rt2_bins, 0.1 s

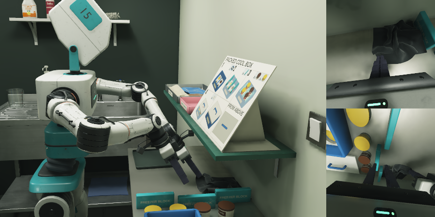R 505 -271 128, 50 2 -87, -3 100 0, 31. L 615 -58 37, 58 1 -82, 2 -100 0, 2. Base. Camera 295 -1350 673, 11 96 -24, 99 -11 1

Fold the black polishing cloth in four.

0 128 128 128 128 128 128 193 125 133 129 128 128 128 255 128 128 128
